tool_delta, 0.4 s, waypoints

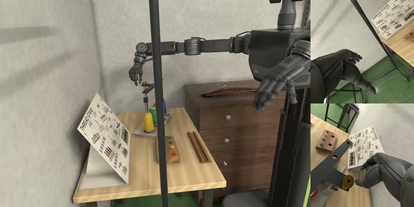R -117 338 1245, 0 100 0, -44 0 -90, 15, tips 13 20 104, 13 60 105, 5 36 62, -8 34 55, -17 33 49. L 284 208 517, 0 100 0, 99 0 14, 81, tips 13 10 103, 18 -89 104, 3 -90 105, -11 -90 102, -24 -88 86. Base. Camera 605, -2 35 94, 100 6 0

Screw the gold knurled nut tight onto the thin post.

R521464500500499500504t500496500i500503500m500500501r500500500l500500501 L501501499500500500500 B500500500
